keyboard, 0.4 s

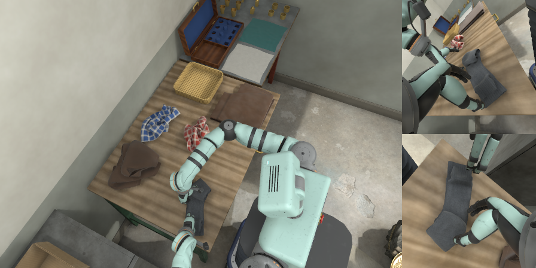R -107 1269 425, 39 80 46, -53 60 -60, 61, tips 13 3 104, 18 76 105, 4 77 105. L -104 1256 270, 0 100 0, 2 0 -100, 58, tips 13 -4 105, 17 -75 106, 4 -75 105. Base. Camera 2148, -4 86 50, 100 5 0

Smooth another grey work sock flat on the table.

R> d5 r5 w7 k9 q1 j8 L> x1
